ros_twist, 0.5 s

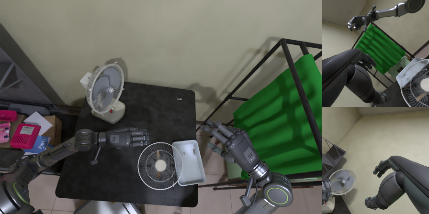R 649 56 534, 0 78 -63, 0 63 78, 75, tips 18 9 148, 28 102 149, 8 102 149, -12 47 79, -26 46 71. L 492 254 262, 65 -24 -72, -51 56 -65, 90, tips 18 -2 148, 25 -109 149, 5 -109 149, -15 -110 145, -32 -108 129. Camera 347 78 1097, 38 27 -88, 75 -65 12

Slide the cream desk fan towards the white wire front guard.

right_twist: {linear: {x: 0.000, y: 0.000, z: 0.000}, angular: {x: 0.00, y: 0.00, z: 0.00}}
right_gripper: {position: 0.075}
right_thumb: {thumb_x: 0.000, thumb_y: 0.000, thumb_z: 0.000}
right_index: {index_x: 0.000, index_y: 0.000, index_z: 0.000}
right_middle: {middle_x: 0.000, middle_y: 0.000, middle_z: 0.000}
right_ring: {ring_x: 0.000, ring_y: 0.000, ring_z: 0.000}
right_little: {little_x: 0.000, little_y: 0.000, little_z: 0.000}
left_twist: {linear: {x: -0.034, y: 0.049, z: -0.032}, angular: {x: -0.22, y: 0.10, z: 0.26}}
left_gripper: {position: 0.090}
left_thumb: {thumb_x: 0.000, thumb_y: 0.000, thumb_z: 0.000}
left_index: {index_x: 0.000, index_y: 0.000, index_z: 0.000}
left_middle: {middle_x: 0.000, middle_y: 0.000, middle_z: 0.000}
left_ring: {ring_x: 0.000, ring_y: 0.000, ring_z: 0.000}
left_little: {little_x: 0.000, little_y: 0.000, little_z: 0.000}
